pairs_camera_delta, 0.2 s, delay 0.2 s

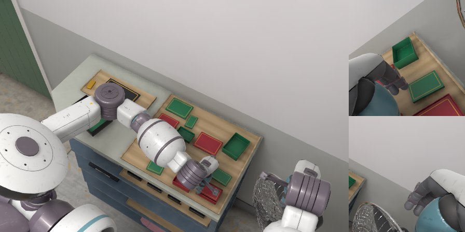R 345 216 1025, -3 58 82, 61 -64 47, 76, tips 22 10 153, 30 107 155, 6 106 155. L 132 259 1449, -4 57 82, -52 69 -50, 102, tips 21 4 153, 30 -119 157, 6 -118 154. Base. Camera 2267, 3 -58 -81

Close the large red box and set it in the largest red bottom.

R: position x=-1 y=-1 z=+0 rotation rx=-0.1 ry=+0.0 rz=+0.0 grip=+1 thumb thumb_x=+0 thumb_y=+0 thumb_z=+0 index index_x=+0 index_y=+0 index_z=+0 middle middle_x=+0 middle_y=+0 middle_z=+0 | L: position x=-42 y=-70 z=+49 rotation rx=+0.3 ry=-0.2 rz=+0.1 grip=-28 thumb thumb_x=+0 thumb_y=-17 thumb_z=+0 index index_x=+0 index_y=+10 index_z=-2 middle middle_x=+0 middle_y=+17 middle_z=+0 | base forward=+0 left=+0 turn_left=+0.0
